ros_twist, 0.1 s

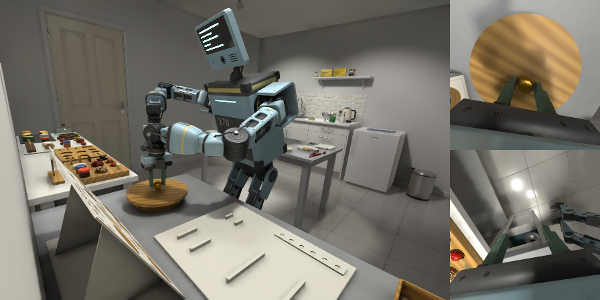R 412 -282 937, -1 0 -100, -100 -1 1, 70. L 545 90 879, 0 0 -100, -100 1 0, 39. Base. Camera 842 880 1237, -61 -75 -25, -78 62 5

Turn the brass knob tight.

right_twist: {linear: {x: 0.000, y: 0.000, z: 0.000}, angular: {x: 0.00, y: 0.00, z: 0.00}}
right_gripper: {position: 0.070}
left_twist: {linear: {x: 0.000, y: 0.000, z: 0.000}, angular: {x: 0.00, y: 0.00, z: 0.04}}
left_gripper: {position: 0.026}
cmd_vel: {linear: {x: 0.000, y: 0.000}, angular: {z: 0.00}}
